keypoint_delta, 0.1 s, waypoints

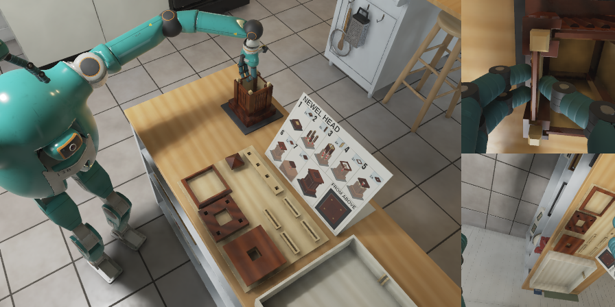R -518 628 649, 22 96 -15, 57 0 82, 126, tips 0 -75 146, 12 74 147, -12 74 147. L 64 1028 1155, -5 100 6, 52 8 -85, 4, tips 0 9 146, 12 -13 146, -12 -13 147. Base. Camera 1194, 0 80 60, 100 0 0

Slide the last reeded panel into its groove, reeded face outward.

R501501500 L500493500505502491495500509t500510500i500492500m500492500 B500500500
